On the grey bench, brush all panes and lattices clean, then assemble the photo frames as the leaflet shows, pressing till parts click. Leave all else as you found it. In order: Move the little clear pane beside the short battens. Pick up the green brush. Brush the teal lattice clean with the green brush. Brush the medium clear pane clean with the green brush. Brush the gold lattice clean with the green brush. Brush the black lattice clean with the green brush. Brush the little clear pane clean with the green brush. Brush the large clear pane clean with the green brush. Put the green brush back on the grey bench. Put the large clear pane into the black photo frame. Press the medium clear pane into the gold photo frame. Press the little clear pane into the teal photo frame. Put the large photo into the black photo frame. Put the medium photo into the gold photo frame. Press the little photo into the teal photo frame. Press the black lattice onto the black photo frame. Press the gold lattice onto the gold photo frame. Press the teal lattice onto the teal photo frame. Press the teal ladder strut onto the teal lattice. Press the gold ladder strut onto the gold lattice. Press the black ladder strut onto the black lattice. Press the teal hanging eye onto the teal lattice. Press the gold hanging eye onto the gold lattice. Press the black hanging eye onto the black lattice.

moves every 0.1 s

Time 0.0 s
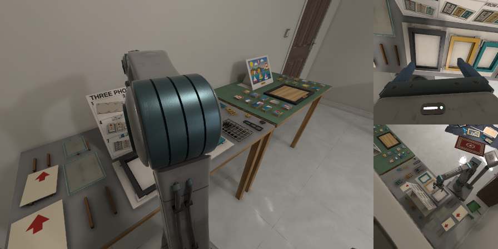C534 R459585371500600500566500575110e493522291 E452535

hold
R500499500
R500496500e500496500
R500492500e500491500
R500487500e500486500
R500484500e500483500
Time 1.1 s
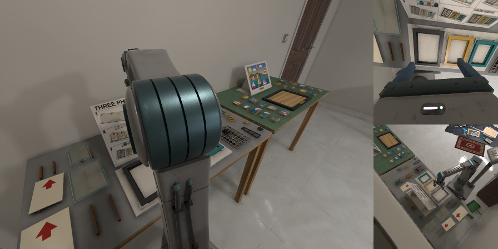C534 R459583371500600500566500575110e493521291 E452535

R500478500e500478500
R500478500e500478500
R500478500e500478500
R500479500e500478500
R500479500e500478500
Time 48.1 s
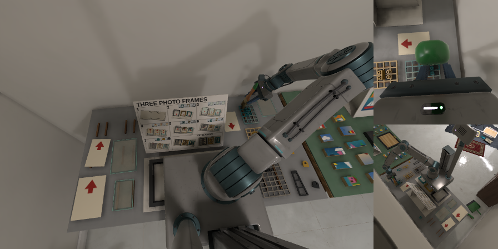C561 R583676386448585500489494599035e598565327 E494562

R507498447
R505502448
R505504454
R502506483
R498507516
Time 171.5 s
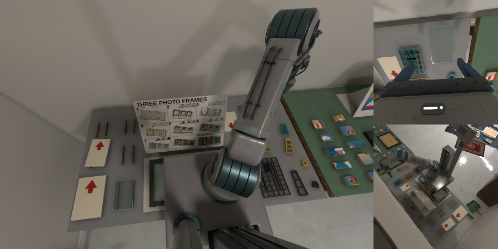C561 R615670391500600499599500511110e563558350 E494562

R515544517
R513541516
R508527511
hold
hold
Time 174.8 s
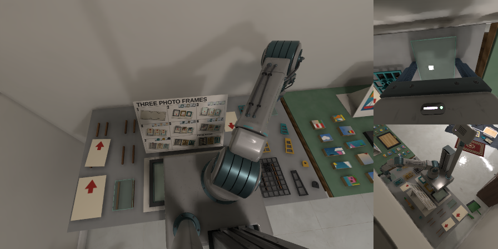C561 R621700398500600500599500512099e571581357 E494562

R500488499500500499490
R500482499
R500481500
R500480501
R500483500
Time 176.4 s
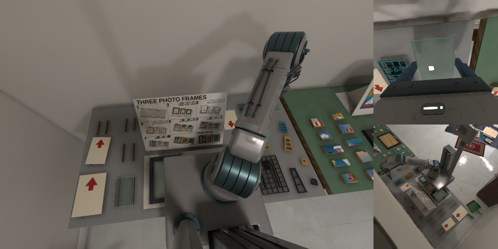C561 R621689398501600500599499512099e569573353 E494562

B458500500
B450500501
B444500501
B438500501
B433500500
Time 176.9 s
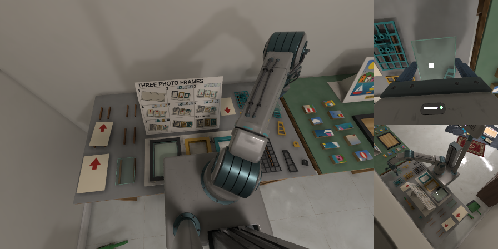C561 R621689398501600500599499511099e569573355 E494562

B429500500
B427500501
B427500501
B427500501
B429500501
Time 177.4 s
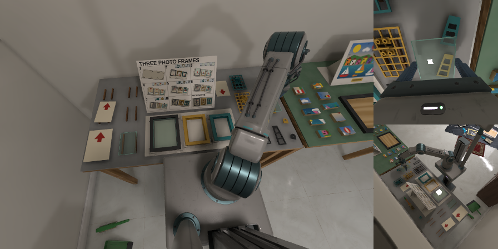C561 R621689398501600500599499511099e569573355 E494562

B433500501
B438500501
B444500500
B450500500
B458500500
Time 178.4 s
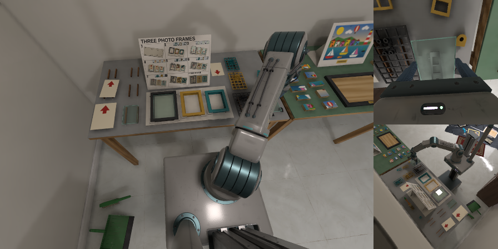C561 R621689398501600500599499511099e569573355 E494562

hold
hold
hold
R474495500501500500500
R448490501502500500500
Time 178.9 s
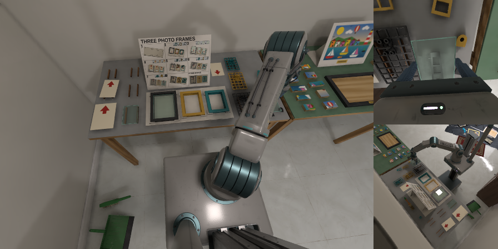C561 R620689398501600500599499511099e567571355 E494562

R432487502503500500500
R433489501503500501500
R435492501502500501500
R435493501502500501500
R433494501502500501500e461481496
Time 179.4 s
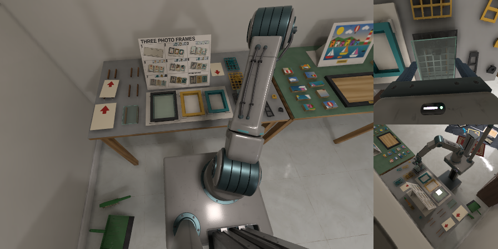C561 R587684399500600505599499511099e548556353 E494562

R434495501503500501500e461484495
R434497501
R434498501503500500500
R434500502503500501500
R434501501503500501500
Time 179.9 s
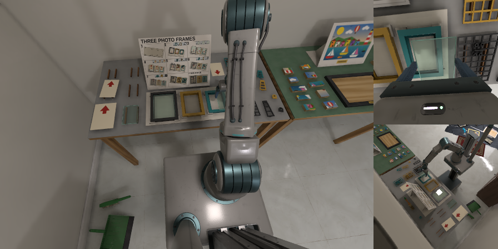C561 R549682399499599511599500511099e529549350 E494562

R435503501502500501500
R434504501502500501500
R435506501503499501500
R438507501503499500500
R445507501502500500500
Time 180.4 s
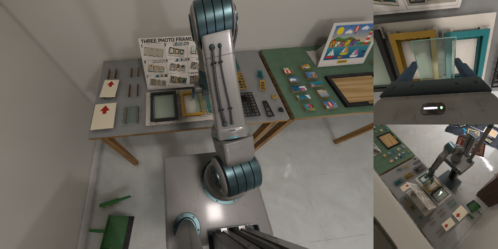C561 R516684399498599515599500512099e509550347 E494562

R455506501502500500500
R474503500
R491501500
hold
hold
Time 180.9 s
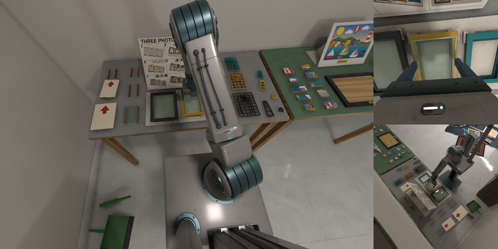C561 R504686399498599517599500512099e501552346 E494562

hold
hold
hold
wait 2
R499504500500501504500
R498508499499501507500
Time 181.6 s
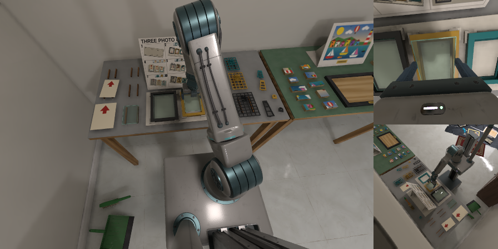C561 R504686399497599517599501511099e503552347 E494562

R499510500499501506500
R499509500
R501506500
R503502500
R504500500
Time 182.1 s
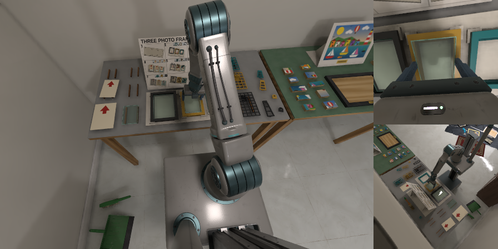C561 R504690399492598516599507511099e509554350 E494562

R501501500
R500504499500500496500
R499507499501500493500
R499506498501500494500
R499503498
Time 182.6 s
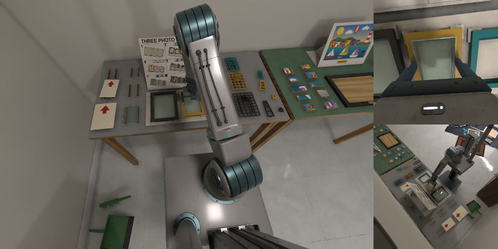C561 R504692399498599517599500510099e503556349 E494562

hold
R500501499500500500514
hold
hold
hold
R500498500
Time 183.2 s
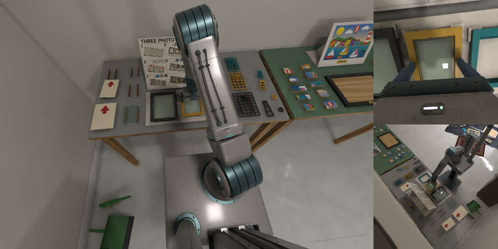C561 R504693398498599517599500510110e502556349 E494562

R500487500e494491492
R500474500e492483484
R500466500e492479480
R501469500
R500480500
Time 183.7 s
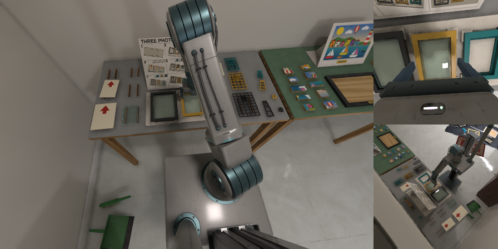C561 R504682398498599517599500511110e499549342 E494562

hold
hold
hold
hold
R477496497499500500496
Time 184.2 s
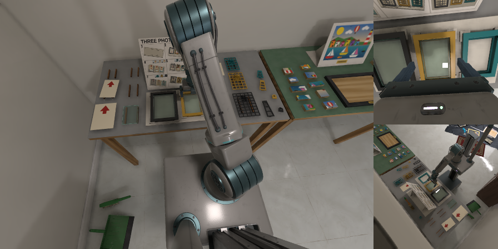C561 R503679398498599517599500510108e499548341 E494562

R453493493498500500500
R437493491497499500500
R438495490497500499500
R441497491497500499500
R440499491497500500500
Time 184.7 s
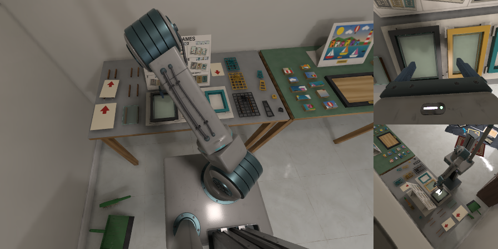C561 R473676393499599511599500511106e479551331 E494562

R439501491497499500500e466517482
R441503491497500500500e467520483
R440505491497500500500
R440506491497500500500
R441508491497499500500
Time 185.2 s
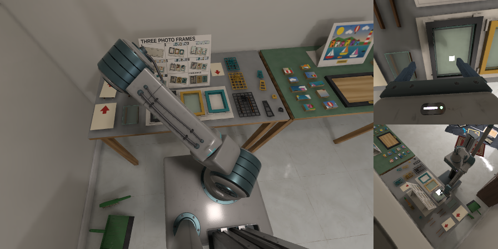C561 R442678388500600506599499511106e463561322 E494562

R441510491497500500500
R443511491497500500500
R446512492
R452512493498499501500e484532497
R460511494498500501500
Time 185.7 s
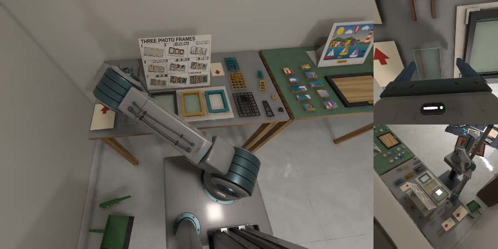C561 R415684384500600501599500512106e453576320 E494562

R477507496
hold
R500499500
hold
hold
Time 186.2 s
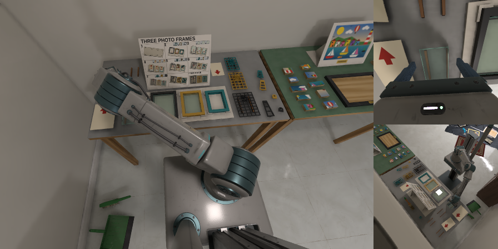C561 R411685383500600501599500511106e451581320 E494562

hold
hold
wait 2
R500510500499500500504
R500520499
R501524499
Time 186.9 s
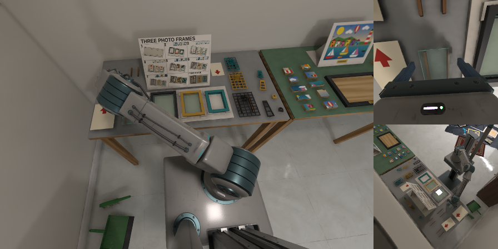C561 R411690383500600500599500511110e451584321 E494562

R500520499
R500516499
R501513499
R501507500
hold
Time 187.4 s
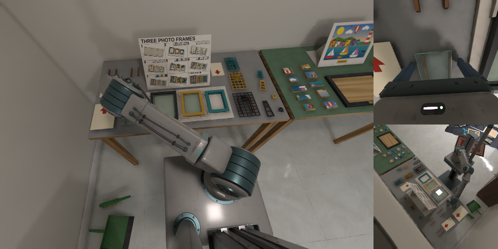C561 R411697383500600500599500511110e451588322 E494562

hold
R500500500500499500460
R500500500500499500460
R500500500500500500460
R500500500500501500490
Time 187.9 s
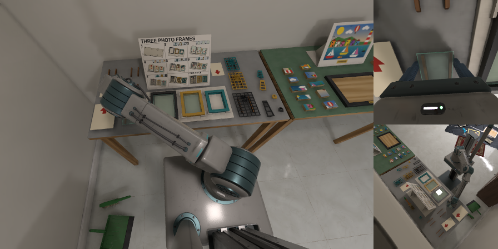C561 R411697383500600500599500512089e450588322 E494562

R500498500500500500490
R500489500500500500490
R501479500
R500472500
R500474500
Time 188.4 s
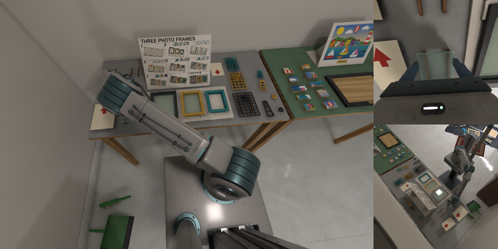C561 R411688383500600500599500511089e451583321 E494562

R500483500
hold
hold
hold
R526496506501500500500
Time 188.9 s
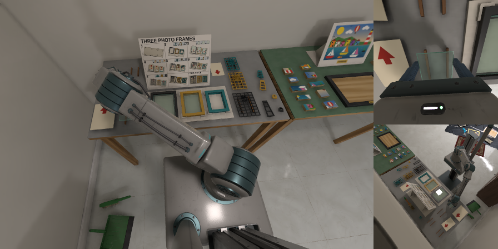C561 R411686383500600500599500511089e452581321 E494562

R553492511502499500500e513470503
R568489513502500500500
R568491512502500500500
R566493512502500499500
R567494513502499499500
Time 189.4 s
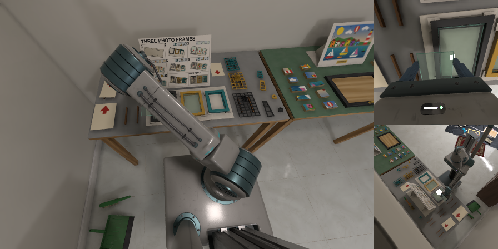C561 R445682390500600504599500512089e462565325 E494562

R567495513502499500500e528479516
R567497513502500500500
R567498513502500500500
R567498513502500500500
R567500512502500500500
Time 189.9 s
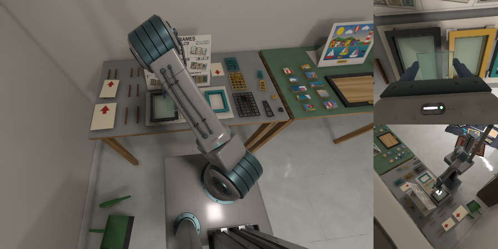C561 R479680397499600508599500513089e479555335 E494562

R566501512502500500500
R566502513503499500500e539494521
R567503513e541497521
R567505512502500500500
R566506512502500500500
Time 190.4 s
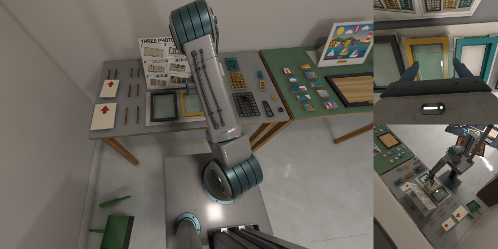C561 R513682403498599512599500514089e501552346 E494562

R565507512503500500500
R562507512
R556507510502500500500
R546507508502499500500
R527504505
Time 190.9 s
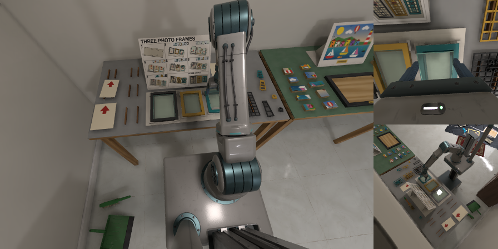C561 R541686409498599516599500515089e524555354 E494562

hold
R500499500
hold
hold
R500500500
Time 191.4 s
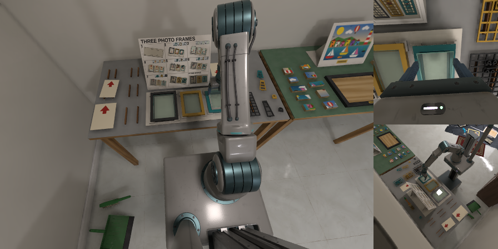C561 R542686409498599516599499515089e526555354 E494562

hold
hold
hold
R498504499501501504500
R496508498502502507500
R498511498
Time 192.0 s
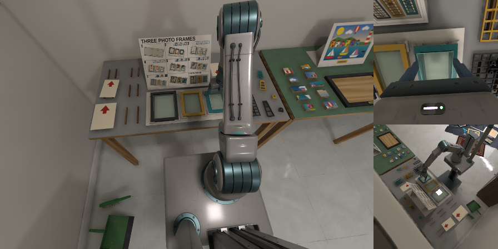C561 R541687409494598517599504514089e531555354 E494562

R499510499
R500506500
R503502500
hold
R501501500
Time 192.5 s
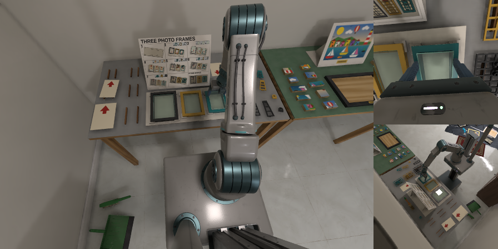C561 R542690409492598518599505513089e533557356 E494562

R499504499501500497500
R499506499501500493500
R499506498
R499503498
hold
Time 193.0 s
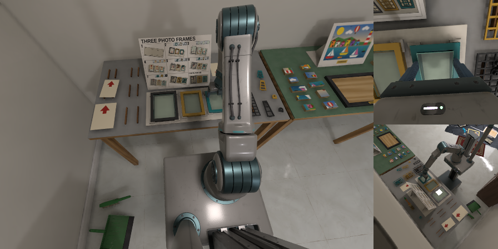C561 R542692408499598519599499513089e530558356 E494562

R500501500500500500514
R499501500500500500513
hold
hold
R500498500
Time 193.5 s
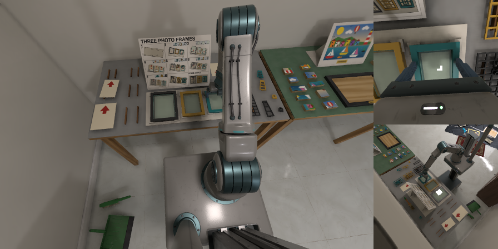C561 R541693408498598519599499513102e529558356 E494562

R500487500
R500474500e487483488
R500467500
R500469500
R500480500
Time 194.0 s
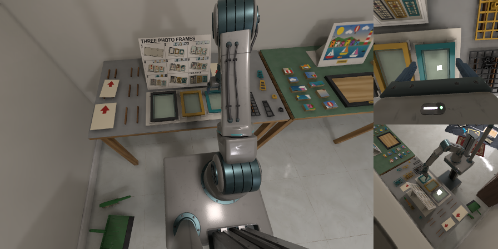C561 R542681408498598519599499513102e525551351 E494562

R500492500
hold
hold
hold
hold
R474499495499500504460
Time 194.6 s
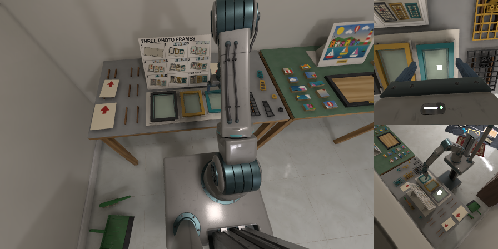C561 R541679408498598519599499513102e524549350 E494562

R449498489498499508460
R434498486497499510460
R435499486496499510460
R436499486496499511469
R436500486497499511500e487499497
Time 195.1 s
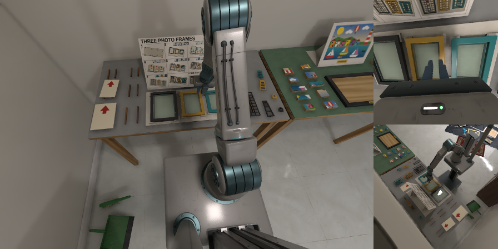C561 R512678401482598513598516514014e518547347 E494562

R436501486497500511500e487501498
R435502486496499511500
R436502486496499511500
R437502486497499510500
R436503486497500510500
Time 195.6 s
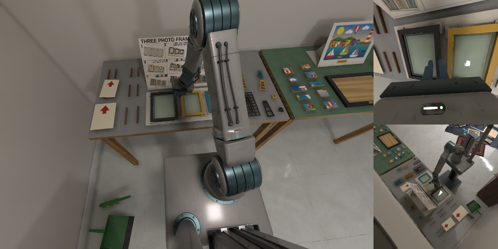C561 R482679395466594507594533514014e512548347 E494562

R436504486497500511500
R437505487497499511500
R437505487497499511500e489517510
R436506486497499511500
R436507486497499511500
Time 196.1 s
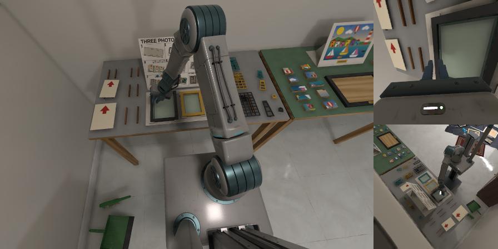C561 R449681387450586502586550512014e506556351 E494562

R438508487497499511500
R438508487497500510500
R438509487497500510500
R438510486497499511500e483534510
R440510487497499511500e482537509
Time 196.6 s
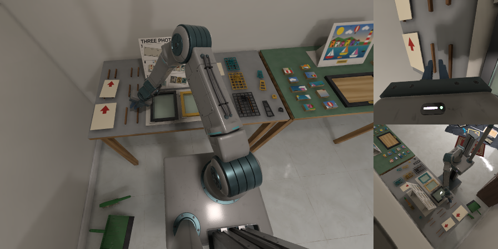C561 R417685380435576496575565510014e499572357 E494562

R442510488497499510500
R449509490498500508500
R459508491498500507500
R476505495499500505500
hold
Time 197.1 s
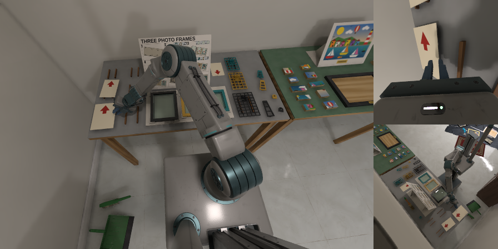C561 R390690374424565492565576507014e490587359 E494562

hold
R501499501
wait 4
R500500500
hold
hold
R497506499
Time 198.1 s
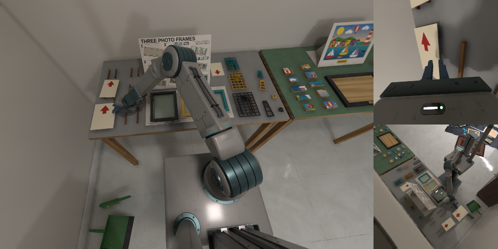C561 R390690374424564492564577507014e490587359 E494562

R494512499500499500500
R492514499
R493511499
R494507499
R494505499
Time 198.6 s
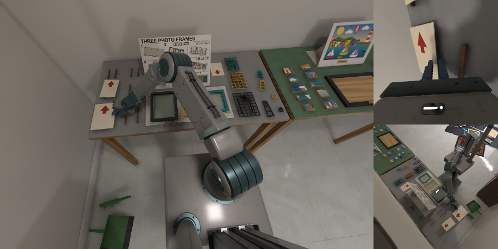C561 R386695374424564491564577507014e487593358 E494562

R493502499
R492502499
R494502499
hold
hold
